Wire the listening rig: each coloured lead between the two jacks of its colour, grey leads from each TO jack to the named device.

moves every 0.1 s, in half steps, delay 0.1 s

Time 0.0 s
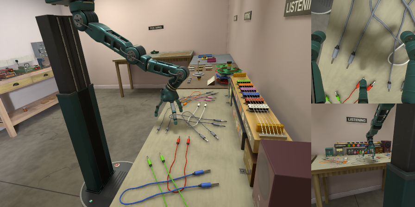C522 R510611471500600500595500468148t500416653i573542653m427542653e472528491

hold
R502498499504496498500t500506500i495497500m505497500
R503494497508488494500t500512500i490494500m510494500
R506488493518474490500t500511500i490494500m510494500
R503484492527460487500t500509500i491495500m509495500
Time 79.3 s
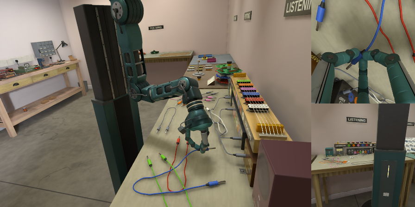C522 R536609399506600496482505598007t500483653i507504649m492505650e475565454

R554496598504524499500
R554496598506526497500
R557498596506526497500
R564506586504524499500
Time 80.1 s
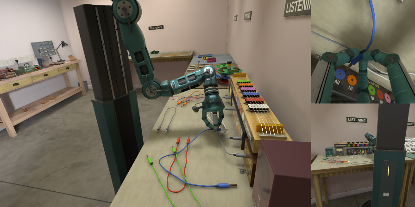C522 R559612431506600497512502599007t500483653i507504649m492505650e493563453

hold
R499500499
hold
hold
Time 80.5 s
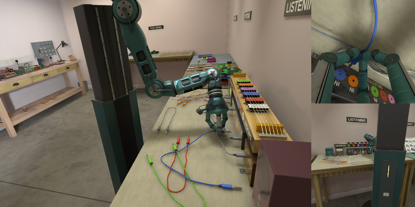C522 R561613430507600498512502599006t500483653i507504649m492505650e494563453

hold
hold
R521502493501500499500
R543506486500498497500
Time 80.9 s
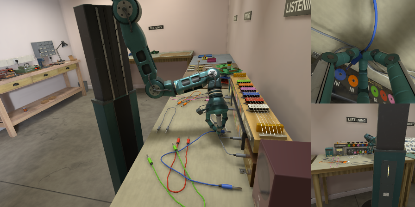C522 R561613430507600498512501599006t500483653i507504649m492505650e495563453

R550504485
R541502488t500518492i491494494m513492492
R533500491500500497500t500517492m512493492
R527498493500500494500
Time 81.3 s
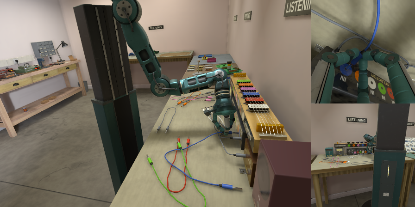C522 R571614427508600498511501599007t500482654i507504649m492505650e503560452

R516498496
Rt500519491i490494493m513492491
R504500499499500499500t500521489i488492491m516491489
Rt500523488i485491489m518489487
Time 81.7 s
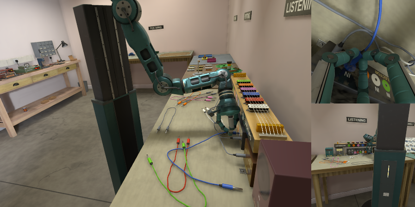C522 R573614427510599498511501599007t500482654i507504649m492505650e504560451

Rm519489486
Ri485491489
Rt500520490i487492491m516490489
Rt500509497i494497497m507496496
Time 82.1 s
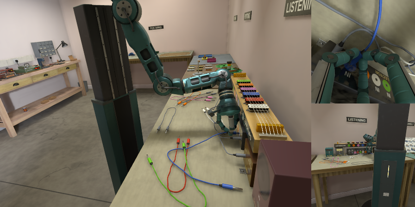C522 R573614427510599498511501599007t500482654i507504649m492505650e504560452

R500500500t500499500i501500500m499500500
Rt500499500
R500500500500500497500t500499499i502501500m498501500
R499502501497500491500t500499499i502501500m498501500
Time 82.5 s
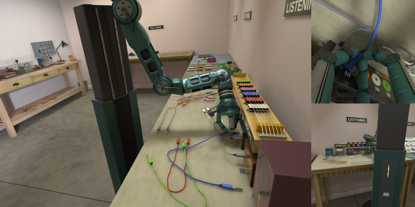C522 R573614427511599497511501599010t500480654i508505649m491505650e503560452

R496502501493500484500t500497499i503502500m497502500
R494504503489500477500m497502500
R494504503486500472500m498501500
R494506503483498469500t500501500
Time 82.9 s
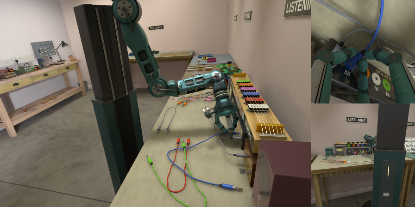C522 R573615427526596491512506599017t500477653i511506649m488507650e494563453

R493506501485498470500t500501500
R494506503490500479500m499500500
hold
Ri501501501m498501501
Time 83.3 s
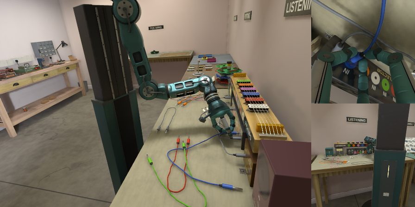C522 R572615427540590484513512598017t500478653i511506649m487507650e486565454

Rt500501500i503502502m497502501
R501500499t500503499i504502503m498501502
Rt500507499i500500502m501499501
R501498499m502499501
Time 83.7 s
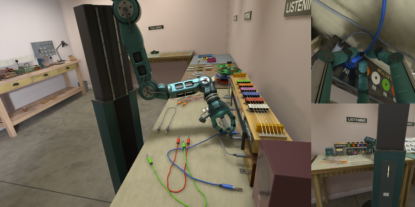C522 R573615427540590484513512598019t500480653i514508652m485508652e486565454

Rt500500499i497498501m504498501
Ri496498500m504498500
Rt500508497i492495496m508496496
Rt500519492i483490488m517490488
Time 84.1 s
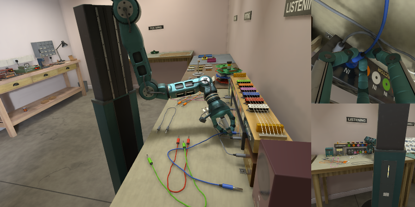C522 R573615427540590484513512598013t500481652i510506652m489506652e486565454

Rt500526487i476486480m524486481
R500500500501498501500i476486480m525486480
R503500500501498504500i477487482m523487482
R507500502501500507500
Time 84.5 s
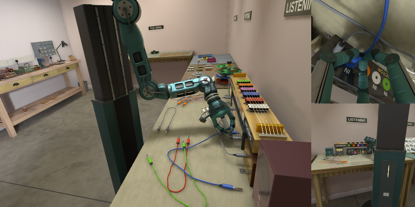C522 R573615427539591485512512599007t500482652i507504649m492505650e487564454

R514500500
R520500497
R524500496
R528498495
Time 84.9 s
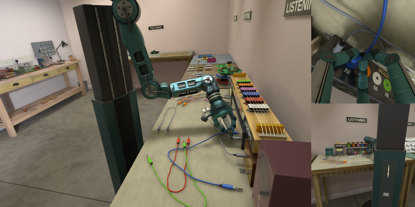C522 R574615426536592485512512599007t500482652i508504649m492504649e490564454

R526498495
hold
hold
hold
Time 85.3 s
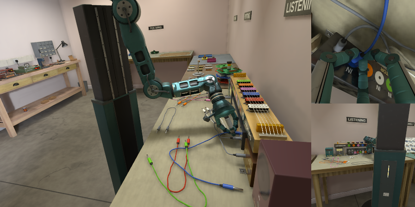C522 R576615426536592485513512599007t500482652i508504649m492504649e492564454

R517498497
R520500495
R520498495
hold
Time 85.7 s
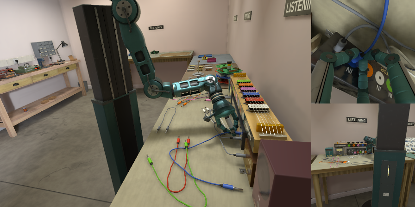C522 R576615426536592485512512599007t500482652i508504650m492504649e493563454

hold
Rt500523488i480489485m519489486
Rt500512494i492495494m508496495
Rt500500499i506504501m494504502
R518500496t500496500i511506503m488507503
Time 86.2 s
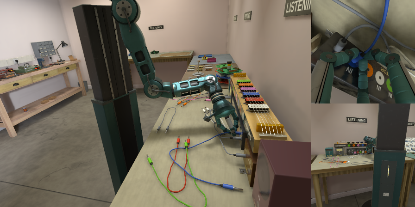C522 R577615426536592485512512599010t500481652i510506650m492505649e493563454

Rt500496500i512507503m487508504
Rt500496500m485508504
Rt500498500i503502500m484509504
Rt500500501m483510505
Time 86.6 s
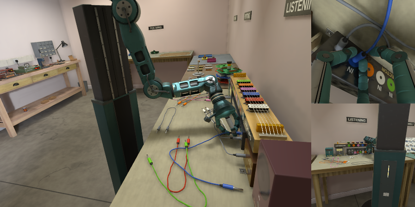C522 R577615425537592485512511599024t500477652i521512653m489507649e492563454

R511498500t500501500i499499500m482510505
R503498503501502501500m481511505
R496496504m481511505
R497492506m482510505
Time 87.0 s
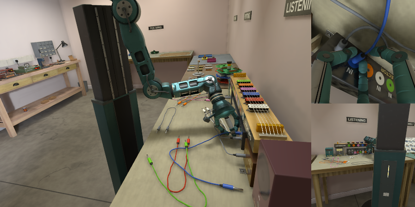C522 R575615426536592485512511599028t500478652i520511653m481511652e491564454

R490476507500502500500
R474454511500506500500
R456444512506518500500m494504501
R445448512517538497500m506496499
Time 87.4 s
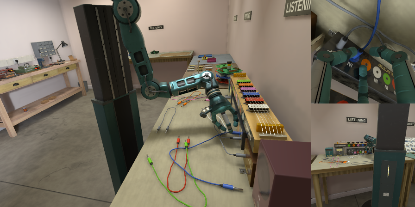C522 R570608428536592484517510598038t500478652i520511653m468519655e487564454

R446460505526556495500m511493497
R455476499531568492500m511493497
R463490497534568484500m507496498
R466498497534566472500
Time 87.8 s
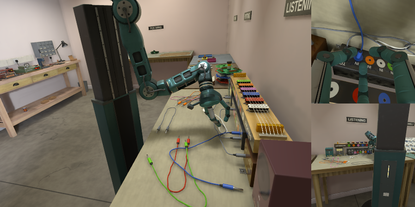C522 R561602429537592488556488582030t500478652i520511653m479512653e486565454

R465502495533562465500
R465502495534562464500
R469502497536562465500
R473502495536564468500
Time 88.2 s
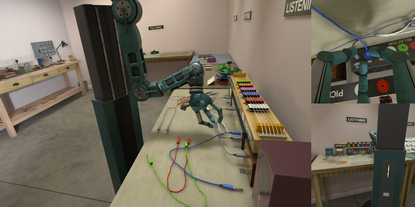C522 R555602428553584489577459549029t500478652i520511653m480511652e478565454

R477502497534566472500
R477500497536568476500
R476500498537568481500
R477500497537568484500
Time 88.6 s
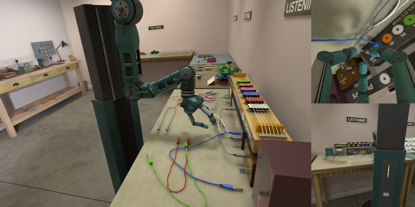C522 R550602427562576481577436491029t500478652i520511653m480511652e468565456

R477502497537568486500
R477502497540570489500
R479500498540570492500
R480500497538570496500
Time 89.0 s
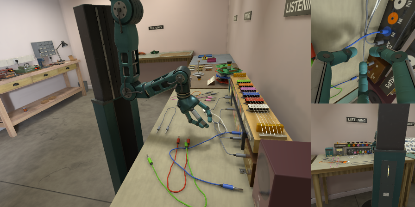C522 R546602426557577473558439446029t500478652i520511653m480511652e465565458

R480500497540568501500
R479500495541568502500
R479498495542568503500
R477500494542568506500
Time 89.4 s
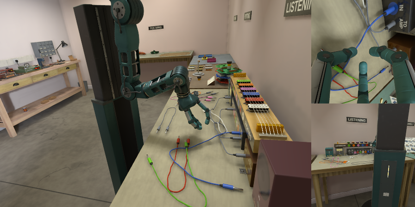C522 R541602426543585472522459411029t500478652i520511653m480511652e465565459

R477500494544566510500
R476500493544566513500
R475500494544566516500
R473500493544564519500
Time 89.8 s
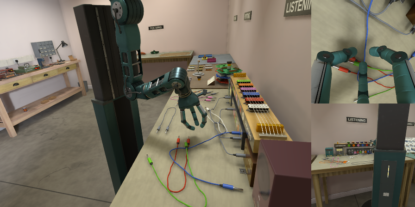C522 R535603425523596486473492404029t500478652i520511653m480511652e470565458

R473500493539566518500
R470500493531570515500
R470502495522574512500
R472500497515578510500
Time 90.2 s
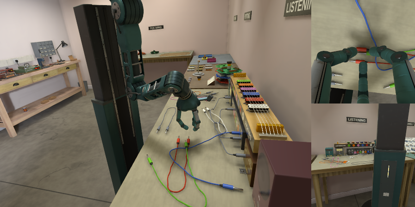C522 R529603424510600502430508429029t500478652i520511653m480511652e470565459

R473500498511576509500
R476500498508572509500
R480502497506562506500
R485500496504548504500
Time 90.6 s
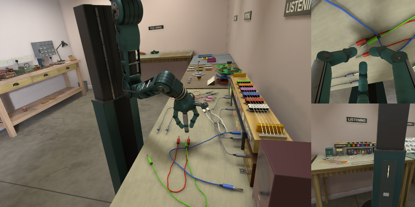C522 R524603423506600505404507473029t500478652i520511653m480511652e465564466

R490500498503532503500
hold
hold
R500500500
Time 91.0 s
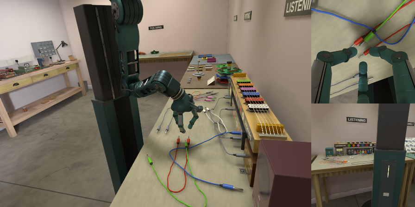C522 R523603423505600505401506487029t500478652i520511653m480511652e463564468

hold
R499500496500504500500
R497502491500512500500
R496502484500522500500
R495504477500532500500
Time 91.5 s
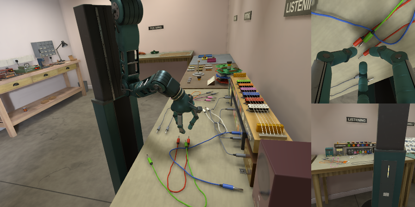C522 R522603421506600505400506495029t500478652i520511653m480511652e463564469

R495504477500534500500
R496504482499528501500
R497502489499518501500
hold
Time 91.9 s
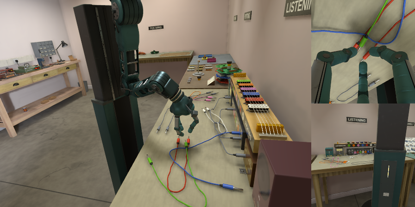C522 R521604418506600504401505514029t500478652i520511653m480511652e463563470

R500500497499502499500
hold
hold
B496500503
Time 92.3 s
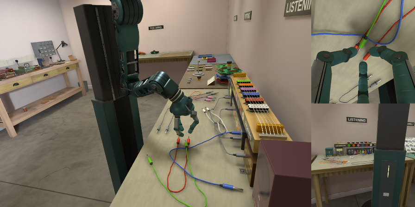C522 R521604417507600503401506515029t500478652i520511653m480511652e462563470

B484500512
R499498501 B469499523
B461499530
B465499526
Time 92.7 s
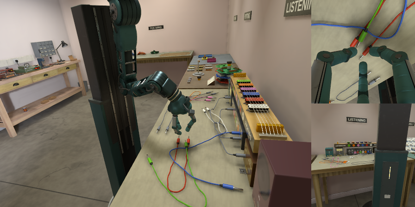C522 R517604427506600504401506510029t500478652i520511653m480511652e454563476

R494498505 B479500515
hold
hold
hold
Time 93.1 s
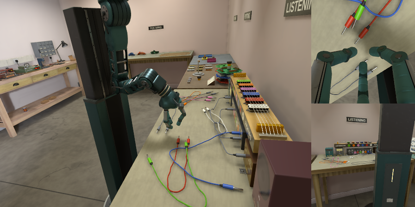C522 R512603433507600503400506507029t500478652i520511653m480511652e449563480

hold
hold
hold
hold
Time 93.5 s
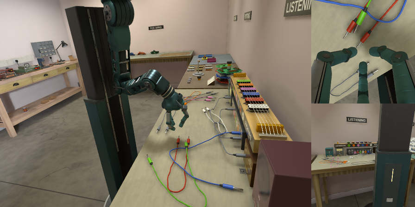C522 R512603433507600504400506507029t500478652i520511653m480511652e450563480

hold
hold
hold
R498518494
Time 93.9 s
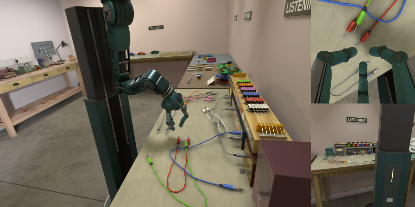C522 R513604432506600504400506507029t500478652i520511653m480511652e450563480

R497542487
R500570474500498500500
R503584466
R502572475
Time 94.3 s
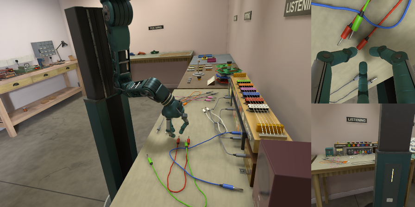C522 R513616427506600504400506506029t500478652i520511653m480511652e452564479

R501548489
R499522498
hold
R498504504
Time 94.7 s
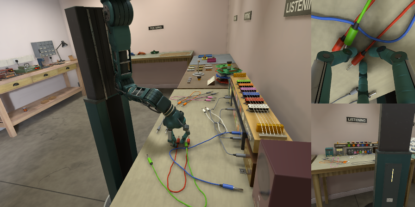C522 R513622426506600504400506506028t500478652i518510652m480511652e453564478

hold
Rt500503500i499500501m502499500
R500502503t500505500i497498501m504498500
R500500503
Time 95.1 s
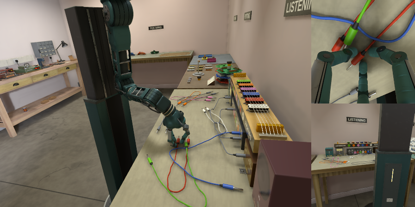C522 R513622426506600503400506506024t500480652i517510652m482511653e453564478

R501502504t500505500i497498501m504497500
R501506504t500505500i496498500m504497500
R500508503t500502500i496498500m504497500
Rt500499500i498499500m500500499
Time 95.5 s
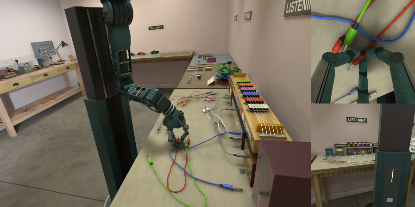C522 R513622426506600503400506506017t500484653i515508652m485509653e453564478

R500510503t500508496i491495496m510494495
Rt500516492i483490490m518489489
Rt500522489i477487485m524486484
Rm522487485
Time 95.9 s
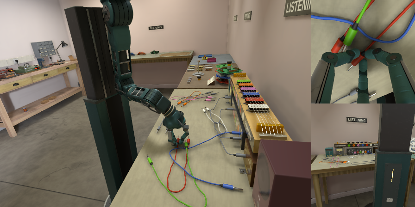C522 R513623426506600503400506506010t500484652i509505650m489506651e453564478

Ri482490488
R501508504
Rm519489487
R501504504
R501488504501498502500
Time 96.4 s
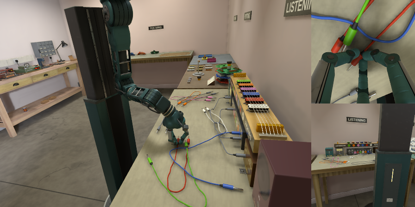C522 R513623426507600503400507506007t500483653i507504649m491505650e453564478

R502468506502492499500
R512446511499472498500
R521436519496450498500
R528450524494432499500
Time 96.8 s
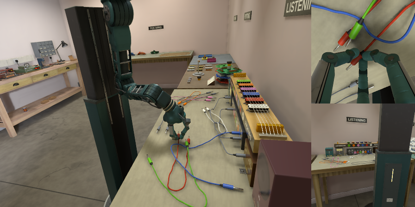C522 R515613428507600503401507488006t500483653i506503649m492505650e454564476

R530474527494424499500
R533490527496420498500
R533496527496420498500
R531498529495420497500
